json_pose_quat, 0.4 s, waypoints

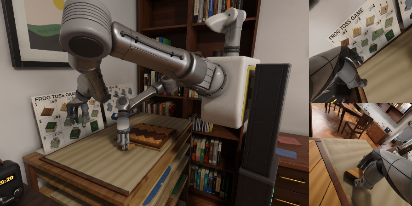R 464 271 36, -3 2 -100, -72 69 3, 40, tips 14 23 134, 26 79 135, 7 79 135, -11 44 71. L 578 458 185, 4 1 -100, -99 -17 -4, 54, tips 13 -16 134, 26 -85 136, 7 -86 135, -11 -44 71. Base. Camera -177 790 449, 63 -74 -22, -76 -65 1
{"right": {"position": [0.464, 0.271, 0.036], "rotation": [0.008, 0.395, -0.919, -0.014], "gripper": 0.040, "thumb": [0.014, 0.023, 0.134], "index": [0.026, 0.079, 0.135], "middle": [0.007, 0.079, 0.135], "ring": [-0.011, 0.044, 0.071]}, "left": {"position": [0.578, 0.458, 0.185], "rotation": [0.014, -0.763, 0.646, -0.012], "gripper": 0.054, "thumb": [0.013, -0.016, 0.134], "index": [0.026, -0.085, 0.136], "middle": [0.007, -0.086, 0.135], "ring": [-0.011, -0.044, 0.071]}, "base": [0.000, 0.000, 0.000]}

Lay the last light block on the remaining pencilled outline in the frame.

{"right": {"gripper": 0.020, "thumb": [0.014, 0.028, 0.133], "index": [0.026, 0.075, 0.135], "middle": [0.007, 0.075, 0.135]}, "left": {"thumb": [0.012, -0.015, 0.134], "index": [0.026, -0.086, 0.136], "middle": [0.007, -0.087, 0.135]}}
